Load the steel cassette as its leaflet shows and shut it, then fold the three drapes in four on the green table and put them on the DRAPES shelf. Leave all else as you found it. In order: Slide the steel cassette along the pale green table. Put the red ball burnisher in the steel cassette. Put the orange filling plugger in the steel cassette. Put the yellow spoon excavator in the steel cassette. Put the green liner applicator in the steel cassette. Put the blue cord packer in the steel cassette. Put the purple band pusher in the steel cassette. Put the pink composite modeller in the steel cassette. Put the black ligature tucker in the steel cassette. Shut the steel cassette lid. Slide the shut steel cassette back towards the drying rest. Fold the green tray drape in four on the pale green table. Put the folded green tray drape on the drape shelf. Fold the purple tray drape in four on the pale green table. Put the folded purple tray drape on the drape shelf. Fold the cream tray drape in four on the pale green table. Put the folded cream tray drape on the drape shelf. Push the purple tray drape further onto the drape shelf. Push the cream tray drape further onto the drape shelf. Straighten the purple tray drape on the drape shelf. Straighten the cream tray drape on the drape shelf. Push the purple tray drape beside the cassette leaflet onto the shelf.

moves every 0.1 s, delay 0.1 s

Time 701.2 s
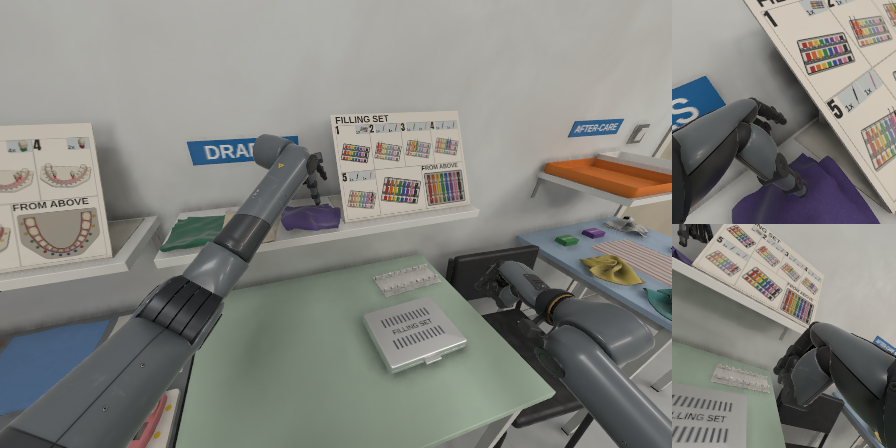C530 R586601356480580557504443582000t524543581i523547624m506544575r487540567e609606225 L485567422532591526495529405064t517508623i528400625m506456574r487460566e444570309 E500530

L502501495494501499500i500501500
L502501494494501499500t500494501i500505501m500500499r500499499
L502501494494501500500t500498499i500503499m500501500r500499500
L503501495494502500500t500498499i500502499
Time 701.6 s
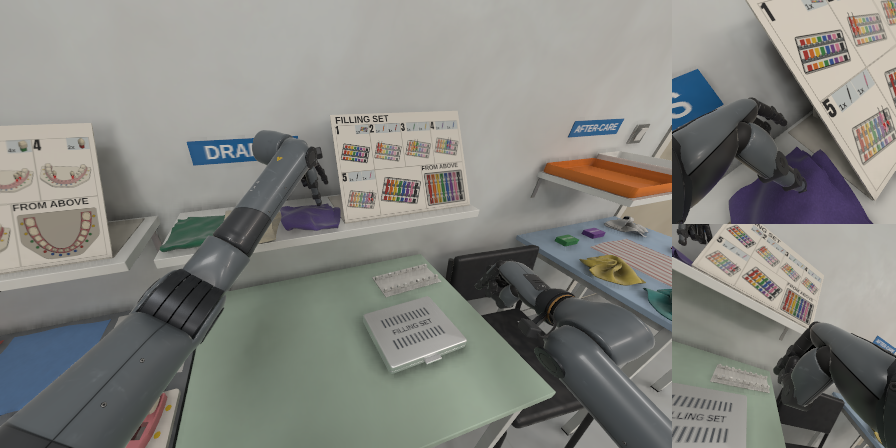C530 R586601356480580557504443582000t524543581i523547624m506544575r487540567e609606225 L486568420534592517494521402057t517503624i528404626m506456575r487460567e446567309 E500530

L503502495494502499500t500500499i500501499m500500501r500500501
L504502494494501499500t500497500i500505500
L505503494494501499500t500495500
L505505493494501499500i500505500
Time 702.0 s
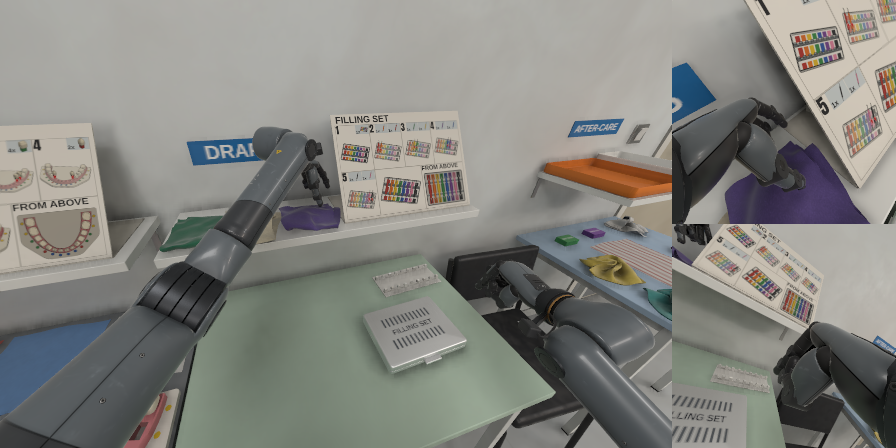C530 R586601356480580557504443582000t524543581i523547624m506544575r487540567e609606225 L487568417535593508492512401051t517500624i528408625m506456575r487459567e447564310 E500530

L506506493494501500500t500496500i500505500
L508507493494501500500t500496500i500505500
L509508493494501499500t500496500i500505500
L509509492494501499500t499494500i499505500
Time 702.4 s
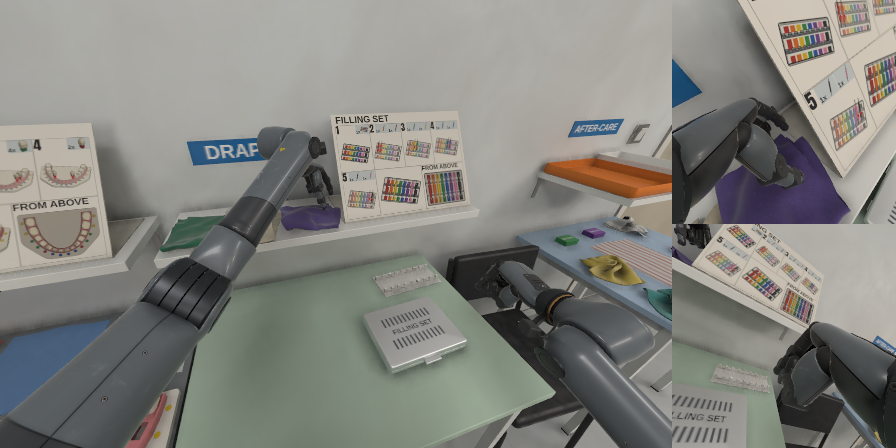C530 R586601356480580557504443582000t524543581i523547624m506544575r487540567e609606225 L490571414536593499490503401043t517495624i527415625m506456575r487459567e449563310 E500530

L508508493495501499500t499497500i499505500
L507507494496501500500t500495500i500505500
L505505496497501500500t500498500
L503503497t500498500
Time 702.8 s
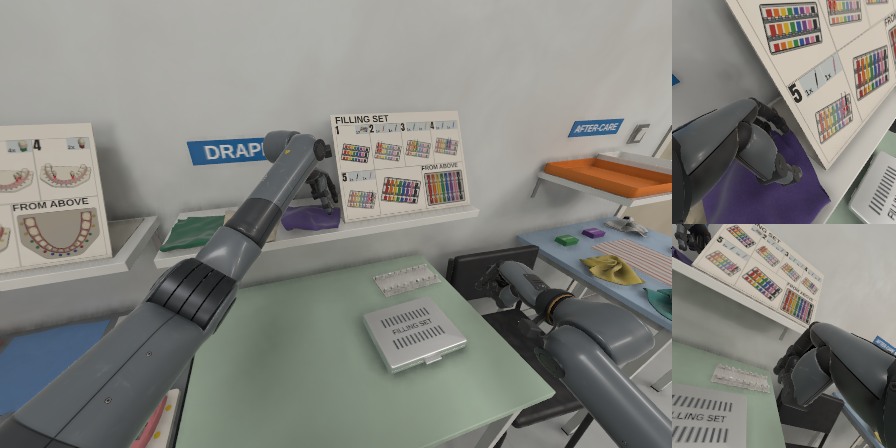C530 R586601356480580557504443582000t524543581i523547624m506544575r487540567e609606225 L494575410537592492489496401035t517490624i526421625m506456575r487459567e451563309 E500530

Lt500497500
Lt500497500
L500500500t500499500i500503500m500500499
Lt500493499i499508499m500500498r500500498
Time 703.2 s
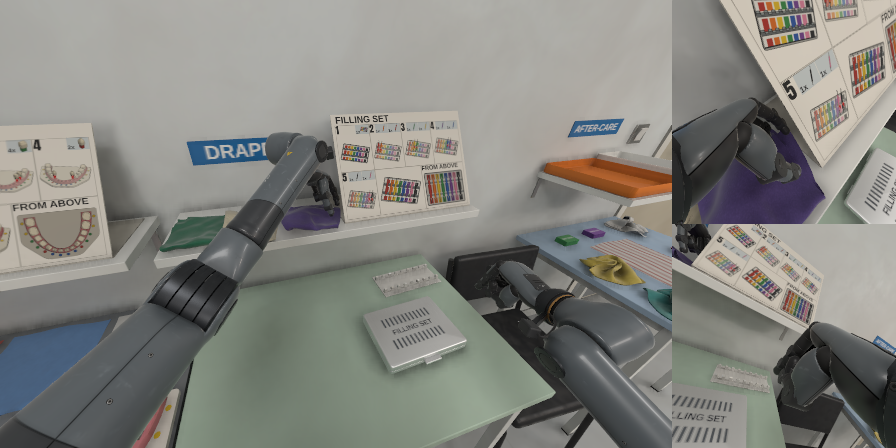C530 R586601356480580557504443582000t524543581i523547624m506544575r487540567e609606225 L495575410537592490488494401031t517486624i526423625m506456575r487459567e451563309 E500530

Lt500498500i500502500m500500499r500500499
Li500497500r500501500
Lt500503500i501494500m500500501r500500501
L500501501502500499500t500506500i501492500
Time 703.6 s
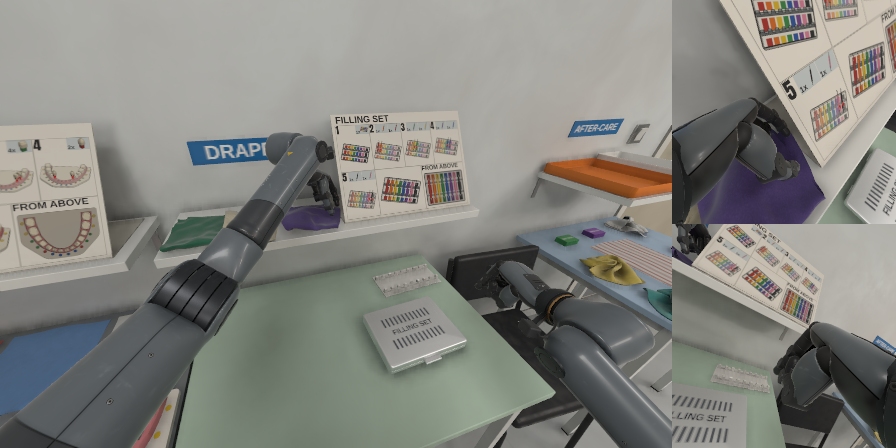C530 R586601356480580557504443582000t524543581i523547624m506544575r487540567e609606225 L495576410537592490488494401026t517483624i526426625m506456574r487460566e451563309 E500530

L501502501505499498500
L500504500504499498500
L500505500
L500506500
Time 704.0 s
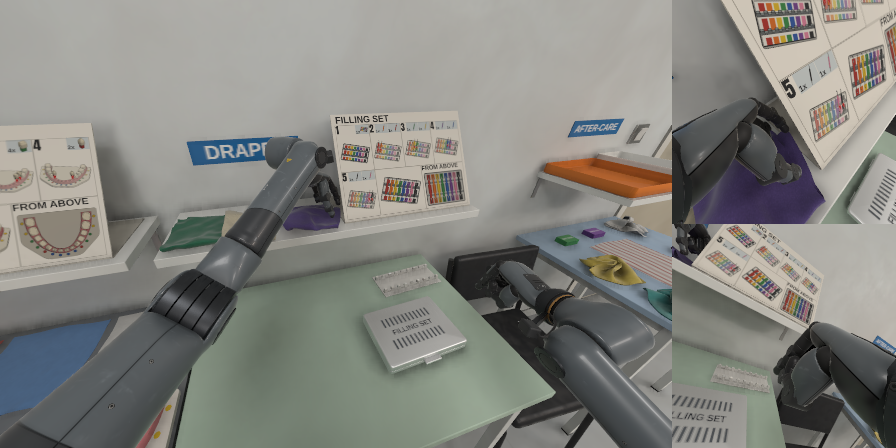C530 R586601356480580557504443582000t524543581i523547624m506544575r487540567e609606225 L495577410539592495489499401035t517489624i527418625m506456575r487460567e450568309 E500530

L500506500
L500505500
L500504500
L500504499
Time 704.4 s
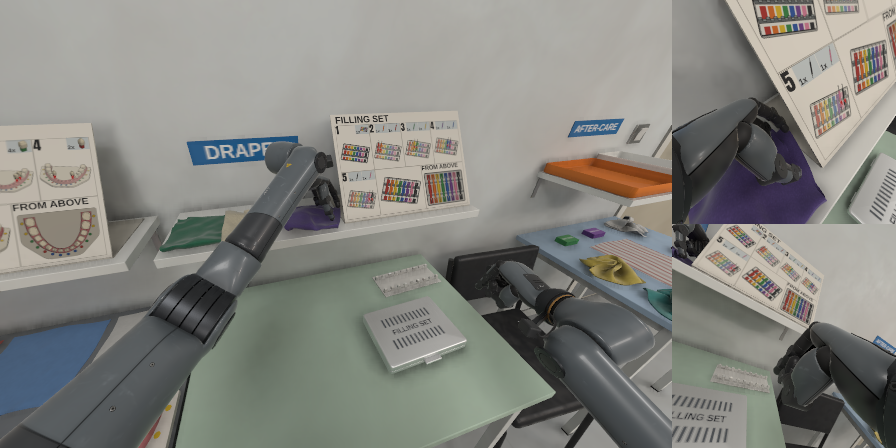C530 R586601356480580557504443582000t524543581i523547624m506544575r487540567e609606225 L495579410539592495489499401035t517489624i527418625m506456575r487460567e449569308 E500530

L500504499
L500503500
L500503500
L500504500
